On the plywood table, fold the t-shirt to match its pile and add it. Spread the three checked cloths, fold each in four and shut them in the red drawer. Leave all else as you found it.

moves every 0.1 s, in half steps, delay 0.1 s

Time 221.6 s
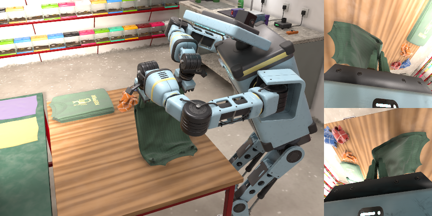C530 R515665573479591536544542421007e518598628 L471664550479591536456458579007e524633468

R467466522516492510500e522458496 L474466504514490510500
R467464520516490510500e526454496 L476464504514490510500
R467466520515490508500e520466497 L478468502516490510500
R466466518515490508500e514476502 L478466500516490510500
R466470518512488510500 L478470500512488508500
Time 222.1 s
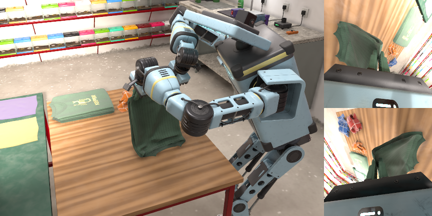C530 R505656579469583546547555432007e523588628 L465654551468583546453444568007e525632466

R466472518510486511500 L477472498510484509500
R464470516508484511500 L479470497508484511500
R464472514508484509500 L481472497508484509500
R462474514510484509500 L479474495508484509500
R460474517510484509500 L479476495508484511500
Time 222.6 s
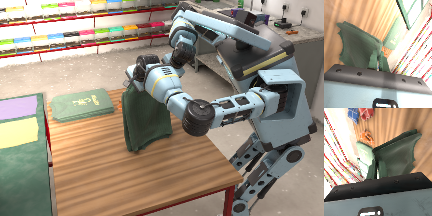C530 R496648583455576547551565444007e525585632 L459646550455576547449435556007e526630465

R460474517508484509500 L479476495508484509500
R462474514508484509500 L479474497508484509500
R462476513508486511500 L479476497508484509500e502488498
R460476513508486511500 L481476495508484511500
R460476513508484509500 L481476493508484511500
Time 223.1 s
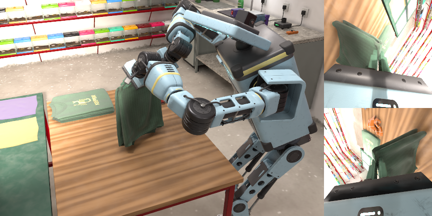C530 R485641587442568545552573456007e527584637 L453640549442568544447427544007e526628464

R459476511508484509500 L481476493508484509500
R457476511508484511500 L481478495508484509500
R459476509508484511500 L483478495508484509500
R461476509508484509500 L483478495508484509500
R461478507508484509500 L483476495508484509500
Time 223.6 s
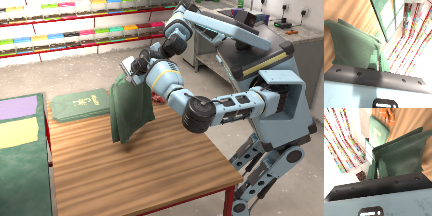C530 R473635590431560540552580470007e528583642 L448634547431560539448420531007e526627465

R458478505506484509500 L485476492506482509500
R458478505503482508500 L485478492501482508500
R460478503501480506500e495516531 L485480492501482508500
R460478503501482506500e489524534 L487480492501480508500
R458480503501482508500 L487480492501480508500
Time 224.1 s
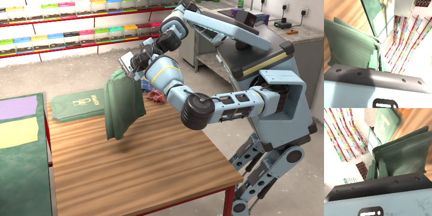C530 R462629591421554529550584481007e527586649 L444628545421553529450415519007e525625468

R458480501501482508500 L487480492501482506500
R458478501501482508500 L487480492501482506500
R457478499501480508500 L487478492501480508500
R457480499501480508500 L488480492501480508500
R457480499501482508500 L489480494501482508500
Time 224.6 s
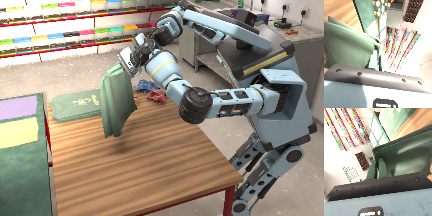C530 R450624592414548515547588490007e527589655 L440622543413548515453412510007e523622472

R457480497501482508500 L488480492501482508500
R457480497501482508500 L488482492501482506500
R459482497503482506500 L491482493501482506500
R463484496503484506500e501504506 L493484493501484506500
R471486497501488506500 L493486495503488506500
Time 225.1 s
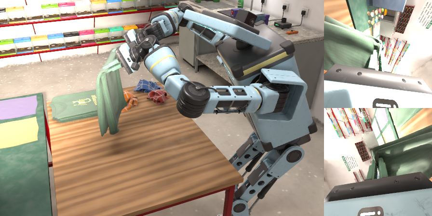C530 R438619591410543501543590500007e526592657 L437617542410543501457410501007e522619477

R481490497501490504500 L495490497503490504500
hold
R498498500 L500500500
hold
hold
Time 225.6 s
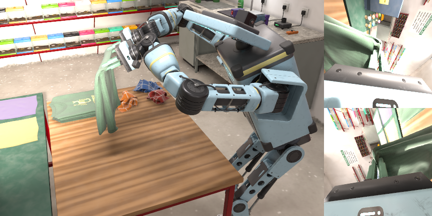C530 R435617591409541496541591502007e526593658 L437616541409541496459409498007e521619479

hold
hold
hold
hold
R500500500
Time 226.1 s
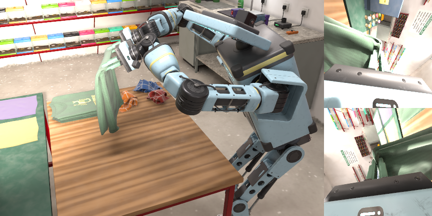C530 R435617590409541496541591502007e526593658 L437616541409541496459409498007e521619479

hold
hold
hold
hold
hold
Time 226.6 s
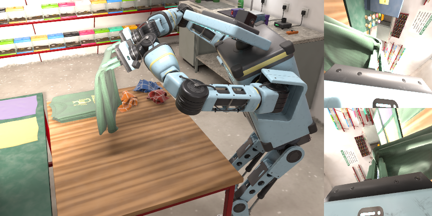C530 R435617590409541496541591502007e526593658 L437616541409541496459409498007e521619479

hold
hold
hold
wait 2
B501498501
B502494502
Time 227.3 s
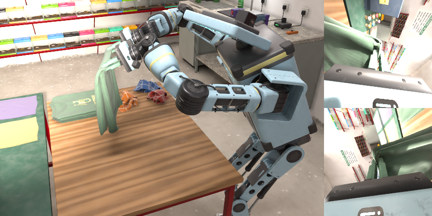C530 R435617590409541496541591502007e526593658 L437616541409541496459409498007e521619479

B503491502
B503489502
B504487503
B505484504
B506481505
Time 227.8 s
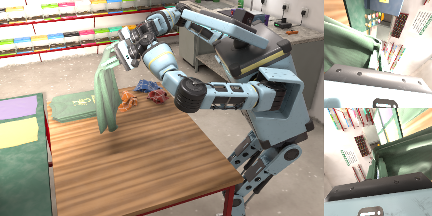C530 R433617594409541496541591503007e523593663 L435616545409541495459409498007e520619485

B507479506
B508477506
B508475506
B509473507
B509470508
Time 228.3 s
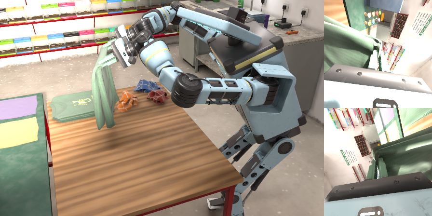C530 R427617602409541494541591503007e515593674 L430616553409541493459409497007e517619495

B510469508
B511467509
B511466509
B511465509
B512464509
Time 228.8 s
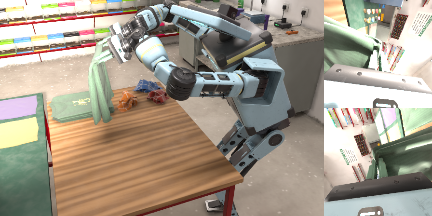C530 R419617614409541491541591505007e505593688 L424616564409541490459409495007e512619510

B513462510
B513461510
B513461510
B513461510
B513460510
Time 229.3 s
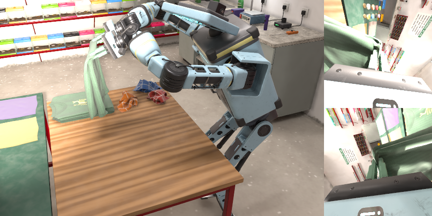C530 R410617626410541487541591506007e495593701 L417616577410541487459409494007e507619523

B513460511
B513461511
B513461510
B512461510
B512462510
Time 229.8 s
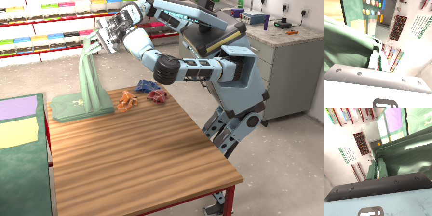C530 R398617640410541484540591508007e478593721 L407616591410541483460409492007e499619544

B512463510
B512464509
L500500498 B512465509
B511466509
B510468508
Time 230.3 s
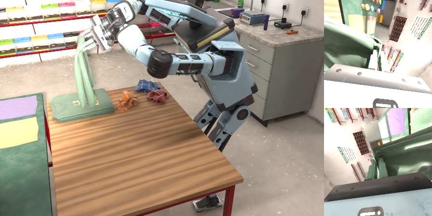C530 R388617651411541480540591509007e465593735 L399616603411541480460409491007e493619559

B510470507
B509472507
B508474507
B508476507
B507478506
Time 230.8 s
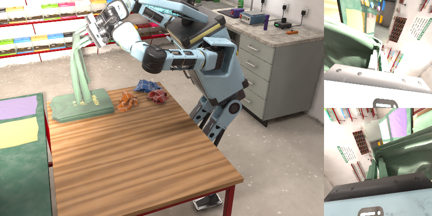C530 R380617661412541478540591510007e455593746 L392616613412541478460409490007e487619570

B506480505
B506482504
B505485504
B504488503
B503491502
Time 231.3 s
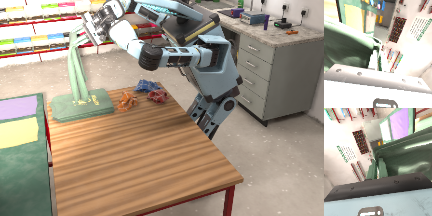C530 R374617666412541476539591511007e448593752 L387616618412541476461409489007e483619577

B502493502
hold
B501499500
hold
hold
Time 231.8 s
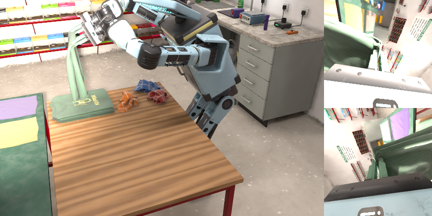C530 R373617668412541476539591511007e447593754 L386616620412541476461409489007e483619578

hold
hold
hold
hold
hold
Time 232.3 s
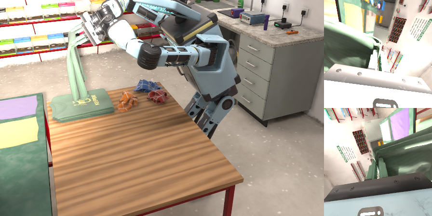C530 R373617667412541476539591511007e447593754 L386616620412541476461409489007e483619578

hold
hold
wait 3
R492500499500500502500 L494500499500500502500
R484502499 L486502500499498504500
R473504498499498504500 L476504500499498504500
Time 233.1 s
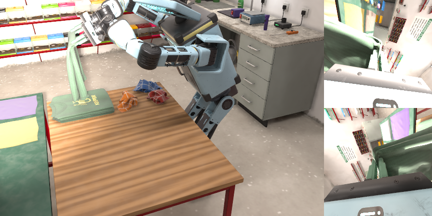C530 R372617667412540476539591511007e447593753 L385616620412540476461408489007e482619579

R464504500497498507500 L467504499499498506500
R459506499497498509500 L463504498497498509500
R459506497497496509500 L461506498497498509500
R457506495497496509500 L463506496497498509500
R457506495497498509500 L463508496497498509500
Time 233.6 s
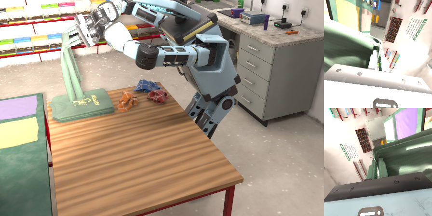C530 R362619667410535473533594510007e444599751 L376617619410534473467406490007e479621584

R459508495497498509500e491514483 L463510496497498509500
R461508494497498509500 L463510496497498509500
R461510494497498509500 L464508494497496509500
R458510493497498509500 L464508494497496509500
R458510491497498509500 L464510494497498509500
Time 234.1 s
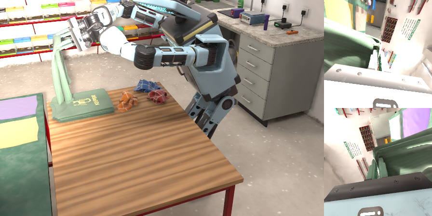C530 R350621665408527471526596509007e441604746 L366620618409527470474404492006e476624591

R458510491497498509500 L462512492497498509500
R456512489497498509500 L460512489497498509500
R453512488495498509500 L458510489497498509500
R451512488495498509500 L456512489497498509500
R451514488497498509500 L458514489497498509500
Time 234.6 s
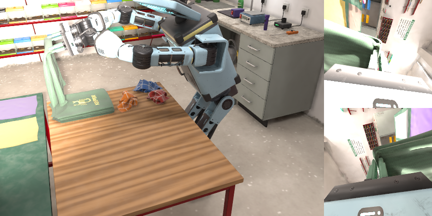C530 R338625662407519468518598506007e438612738 L354623615407520468482402494006e473627601

R458516489497498509500 L464516490497498509500
R466518489497498509500 L470516491498498511500
R479518493497498509500 L479518493497498509500
R489522498499498506500 L491524497
R505528503e495512509 L507530503
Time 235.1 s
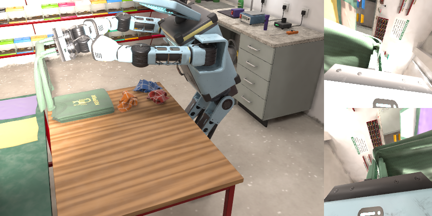C530 R329630660407512466512599504007e437620731 L346628613407512466488401496006e471630611

R517536507502500498500 L517538507502500498500
R524538508501500494500 L523538506503500495500e506514461
R524538510503500491500 L524538508503500493500
R524538510503500491500 L524538510503498491500
R524536508503500491500 L526538510503498491500
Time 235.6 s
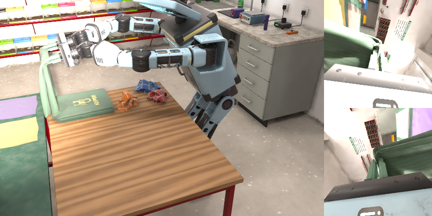C530 R334639662408517466516599506007e436621738 L351638615407517466484401494006e472634602

R524536510503500491500 L526534510503500491500
R526534510505500493500 L526536508505500491500
R526536510505500493500 L526534510505500491500
R526536510503500491500 L526534510503500491500
R526532512503500491500 L526532510503500493500
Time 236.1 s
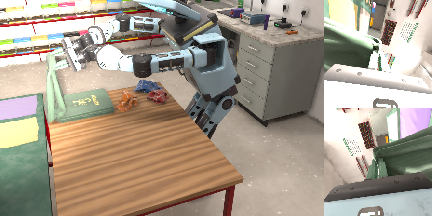C530 R341649664409525466523597509007e436622744 L358648618409525466476403491006e474638596

R526528510503500491500e503492520 L526530508503500493500
R519520507 L521522507503500493500
R513514504502500498500 L515516504
R507510503502500498500 L507508503
hold
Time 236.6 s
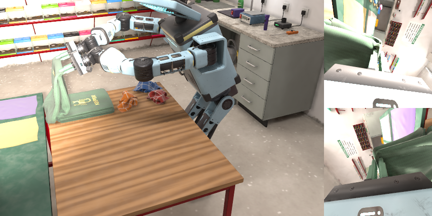C530 R346655666411530467528595510007e436622747 L363654620411530467472405489006e475641593

hold
hold
R500500500
hold
hold
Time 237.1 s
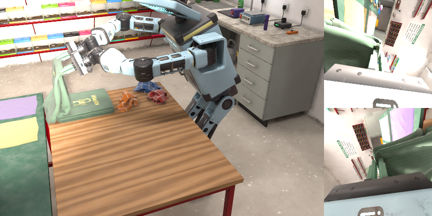C530 R346655666411531467529595511007e437622748 L364654620411530467472405489006e475641593

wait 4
R509502503502500498500 L509502503502500498500
R517506505 L517506505
R526510510502500498500 L526510510501500496500e506498485
R533516513501500496500 L533516513501500494500
R535518514501500494500 L537518514501500496500
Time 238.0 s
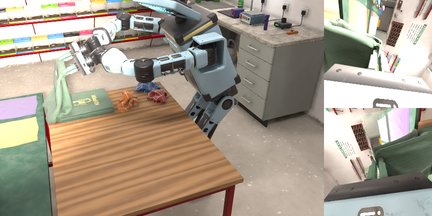C530 R352658668412533467531594512007e437621752 L369656622412534467468406489006e476641590

R537520514503500493500 L539522514503500495500
R537522514503500493500 L536522512503498493500
R535524514503500493500 L535524512503498493500
R535528514503500493500e503500516 L535528512503500493500
R535530512503500493500e502500514 L533528513503500491500
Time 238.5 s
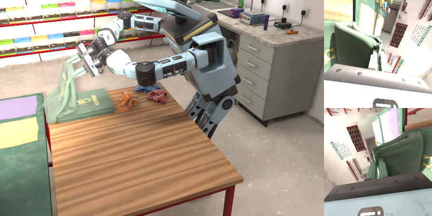C530 R362664672414539468537592514007e438622758 L379663626414539468464408486006e478645586

R532530511503500491500e503502516 L532530511503500491500e505508493
R531532513503500491500e502504514 L533534513503500491500e507508493
R528532512503500493500e502506510 L530534511503500491500
R528542512503500491500e502508512 L530540511503500491500
R526536510503500491500e502508510 L526536510503500493500
